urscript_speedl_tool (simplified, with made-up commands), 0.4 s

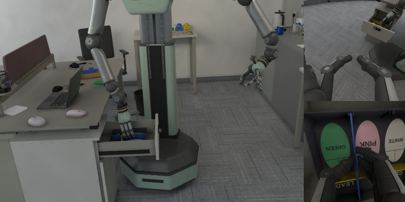R -187 880 1658, 20 96 -18, -5 -17 -98, 0, tips 0 -8 144, 23 10 148, 0 10 147, -23 10 146. L 464 586 1624, -72 57 -39, -47 0 88, 10, tips 0 15 145, 23 -102 129, 0 -12 147, -23 -101 131. Base. Camera 912, -2 38 93, 100 6 0

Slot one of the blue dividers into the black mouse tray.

right: speedl(in_tool([0.008, 0.007, -0.042, 0.00, 0.00, 0.00]), a=5)
right: rq_move(215)
right: set_thumb([0.000, -0.030, 0.003])
right: set_index([0.000, 0.023, -0.002])
right: set_middle([0.000, 0.022, 0.001])
right: set_ring([0.000, 0.023, 0.001])
left: speedl(in_tool([0.000, 0.000, 0.000, 0.00, 0.00, 0.00]), a=5)
left: rq_move(235)
left: set_thumb([0.000, 0.000, 0.000])
left: set_index([0.000, 0.000, 0.000])
left: set_middle([0.000, 0.000, 0.000])
left: set_ring([0.000, 0.000, 0.000])
set_base([0.000, 0.000, 0.000])
